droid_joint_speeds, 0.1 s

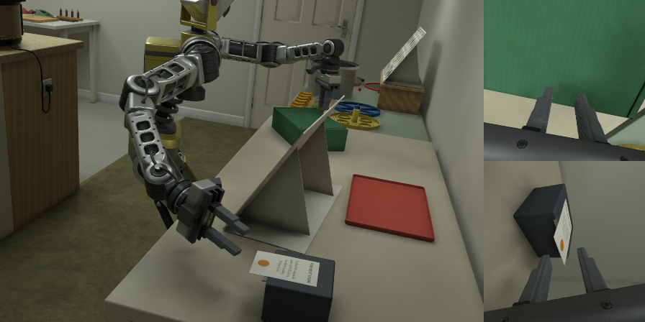R joints 101 127 -121 54 21 28 -28, 97 -874 95, 70 -68 -22, 23 -8 97, 36. L joints 83 11 -68 70 76 -106 -116, 518 41 128, 0 0 -100, -15 99 0, 30. Torso joints 336. Base. Camera -36 -1641 542, 15 92 -36, 99 -12 10

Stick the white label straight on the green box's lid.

[-0.05, -0.02, -0.03, -0.01, 0.13, 0.01, -0.06, 0.68, 0.04, 0.00, -0.05, -0.02, 0.05, 0.02, 0.00, 0.73, -0.012, 0.000, 0.000, 0.00]
